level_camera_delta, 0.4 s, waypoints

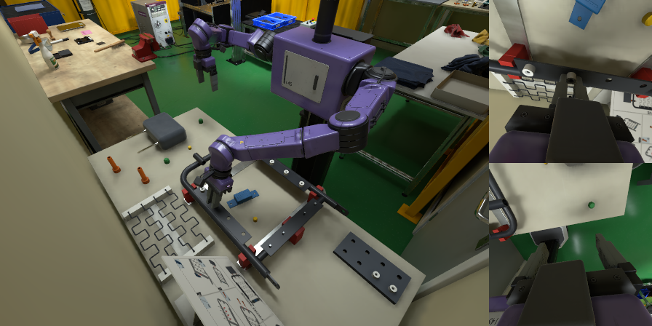R -175 497 965, 0 100 0, -66 0 75, 94. L -121 655 441, -26 94 -23, 66 0 -75, 16. Base. Camera 750, -1 73 69, 100 2 0

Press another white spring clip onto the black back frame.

R500500500 L499508499500500500484 B500500500
